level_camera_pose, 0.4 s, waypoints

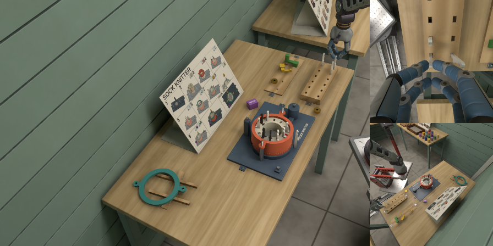R 576 1228 1538, 0 100 0, -85 0 52, 4, tips 18 -11 146, 18 10 147, -18 7 147, -18 -7 147. Camera 1335, -7 72 69, 99 10 0
R644807635500600500415500552004t500500500i500500500m500500500r500500500

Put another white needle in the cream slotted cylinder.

R644804635500600500415500552000t500527486i500463478m500468478r500532478
